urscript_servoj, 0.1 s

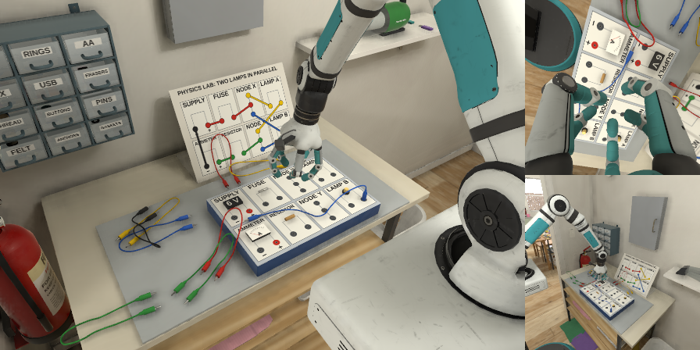R joints 11 40 108 18 34 6, 567 -51 202, 3 17 -99, 85 -52 -6, 36, tips 0 -26 132, 34 -11 147, 15 21 133, -15 21 133, -33 -11 147. Torso joints 856. Base. Camera -42 413 811, 66 -41 -63, -52 -85 1
servoj([0.1868, 0.6909, 1.8818, 0.3132, 0.5905, 0.1009])
rq_move(197)
set_thumb([0.000, -0.026, 0.132])
set_index([0.034, -0.011, 0.147])
set_middle([0.015, 0.021, 0.133])
set_ring([-0.015, 0.021, 0.133])
set_little([-0.033, -0.011, 0.147])
set_torso([0.856])
set_base([0.000, 0.000, 0.0000])

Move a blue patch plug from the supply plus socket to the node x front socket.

servoj([0.1533, 0.7035, 1.8685, 0.3797, 0.5942, 0.4026])
set_index([0.033, -0.011, 0.147])
set_little([-0.034, -0.011, 0.147])
